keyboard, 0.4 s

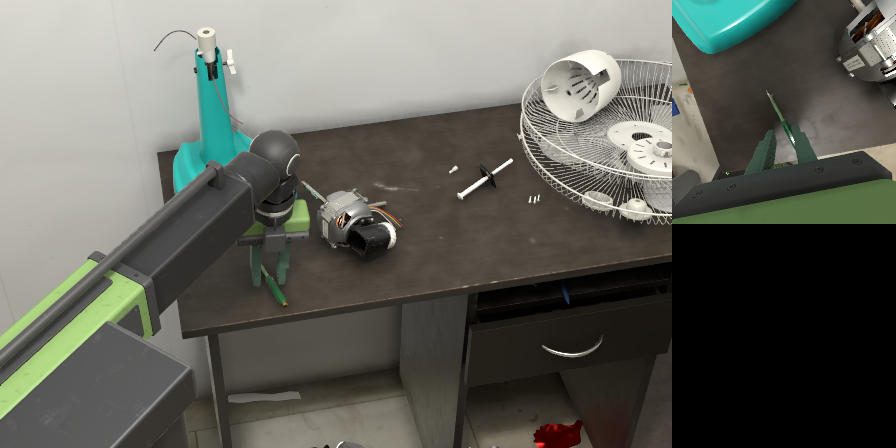R -123 1282 1249, -9 100 3, 98 8 18, 28. Camera 1314, -1 68 73, 100 1 0

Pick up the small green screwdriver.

> a4 r15 w7 i7 e17 j10
